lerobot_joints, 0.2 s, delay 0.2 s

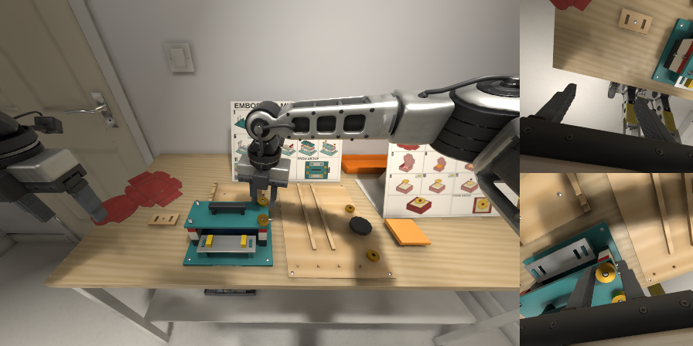R joints 101 14 -102 90 -78 81 85, 439 -10 110, 0 0 -100, -21 -98 0, 36. L joints 105 81 -85 123 103 -105 44, 329 335 191, 0 0 -100, 1 -100 0, 87. Torso joints 354. Base. Head 0 37. Camera 127 0 436, 80 0 -61, 0 -100 0
{"right_j1.pos": 101.5, "right_j2.pos": 14.5, "right_j3.pos": -101.6, "right_j4.pos": 89.6, "right_j5.pos": -78.4, "right_j6.pos": 81.4, "right_j7.pos": 85.2, "right_grip.pos": 33, "left_j1.pos": 104.8, "left_j2.pos": 80.9, "left_j3.pos": -85.2, "left_j4.pos": 123.0, "left_j5.pos": 102.6, "left_j6.pos": -104.7, "left_j7.pos": 44.1, "left_grip.pos": 79, "t1.pos": 354.3, "forward.pos": 0.0, "left.pos": 0.0, "turn_left.pos": 0.0, "pan.pos": -0.1, "tilt.pos": 37.3}

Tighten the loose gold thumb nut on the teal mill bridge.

{"right_j1.pos": 99.2, "right_j2.pos": 15.0, "right_j3.pos": -98.7, "right_j4.pos": 90.0, "right_j5.pos": -81.1, "right_j6.pos": 83.6, "right_j7.pos": 36.9, "right_grip.pos": 33, "left_j1.pos": 104.8, "left_j2.pos": 80.9, "left_j3.pos": -85.2, "left_j4.pos": 123.0, "left_j5.pos": 102.6, "left_j6.pos": -104.7, "left_j7.pos": 44.1, "left_grip.pos": 79, "t1.pos": 354.3, "forward.pos": 0.0, "left.pos": 0.0, "turn_left.pos": 0.0, "pan.pos": -0.2, "tilt.pos": 37.3}
